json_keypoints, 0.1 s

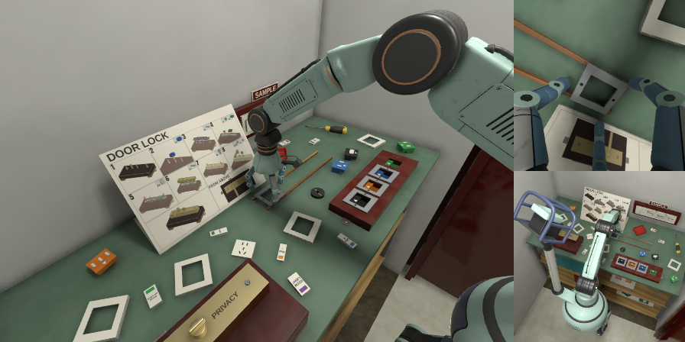R 599 94 41, 0 0 -100, -10 100 0, 97, tips 0 -56 147, 49 28 147, -48 28 146. Base. Camera 160 465 547, 64 -48 -60, -63 -77 -6
{"arm": {"points": [599.0, 94.6, 160.6, 605.0, 36.4, 40.7, 593.8, 152.3, 40.5], "thumb": [0.0, -56.1, 146.7], "index": [49.2, 28.3, 146.8], "middle": [-48.4, 28.0, 146.4]}, "base": [0.0, 0.0, 0.000]}

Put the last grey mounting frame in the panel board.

{"arm": {"points": [599.0, 94.6, 156.1, 605.0, 36.5, 36.2, 593.8, 152.2, 36.0], "index": [49.4, 28.8, 146.9], "middle": [-49.2, 28.4, 146.0]}}
